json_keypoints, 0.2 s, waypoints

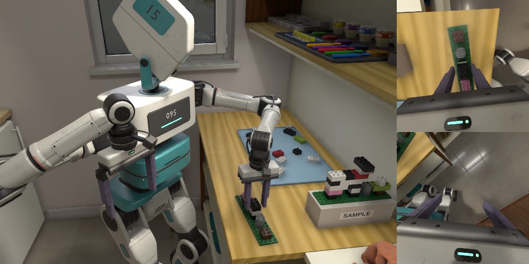R 278 -290 263, 0 0 -100, 0 -100 0, 128. L 440 102 64, -1 1 -100, -62 -78 0, 50. Base. Camera 822 -655 775, -58 68 -45, 77 64 -2
{"right": {"points": [278.1, -290.1, 382.7, 278.1, -216.1, 262.7, 278.1, -364.1, 262.7]}, "left": {"points": [441.0, 101.1, 183.7, 418.5, 74.4, 63.7, 462.2, 129.4, 63.8]}, "base": [0.0, 0.0, 0.000]}

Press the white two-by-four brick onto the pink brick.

{"right": {"points": [278.0, -290.1, 382.4, 278.0, -216.1, 262.4, 278.0, -364.1, 262.4]}, "left": {"points": [441.2, 101.8, 191.8, 418.7, 75.1, 71.7, 462.4, 130.1, 71.8]}}
